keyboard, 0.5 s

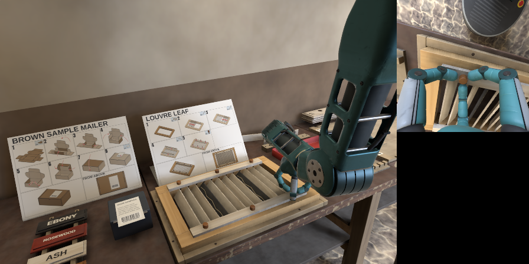R 277 524 662, 1 100 0, -99 1 -14, 23, tips 0 -20 136, 17 10 136, -17 10 136. Base. Camera 1369, -3 38 92, 100 8 0

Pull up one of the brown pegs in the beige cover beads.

> x12 thumb 0 8 0 index -7 -4 -1 middle 8 -4 -1
